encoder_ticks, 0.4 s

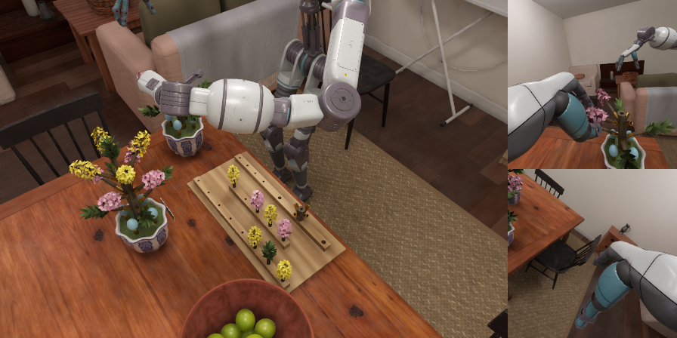R joints -23 67 43 129 65 -73 24, 468 -504 1115, 0 0 -100, 100 0 0, 119, tips 21 -14 152, 30 130 154, 6 130 155. L joints 71 37 -56 86 118 -66 -31, 679 25 1124, -34 -46 -82, -34 87 -35, 22, tips 22 -27 153, 23 -86 155, 8 -55 84. Torso joints 551. Base. Camera 1083 948 1866, -42 -50 -76, -75 66 -1
1784,2814,2540,3521,2787,1219,2316,119,21,-14,152,30,130,154,6,130,155,2852,2473,1416,3028,3396,1296,1690,22,22,-27,153,23,-86,155,8,-55,84,551,0,0,2048

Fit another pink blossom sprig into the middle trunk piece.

1784,2814,2540,3521,2787,1219,2316,119,21,-14,152,30,130,154,6,130,155,2845,2461,1413,3025,3394,1289,1676,8,22,-31,152,23,-83,154,8,-55,84,551,0,0,2048
